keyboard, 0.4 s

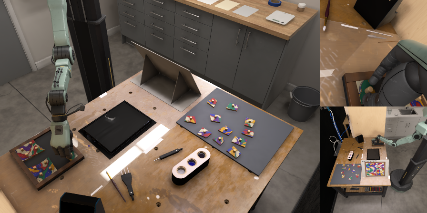R -414 983 714, 1 100 -2, 8 -2 -100, 10, tips 19 34 149, 21 74 150, 8 53 87, -13 48 77. Base. Camera 1027, 0 69 72, 100 0 0

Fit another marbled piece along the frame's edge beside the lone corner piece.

> d35 r46 w7 q3 z7 thumb 0 2 0 index 0 2 0 middle 0 0 1 ring 0 0 1
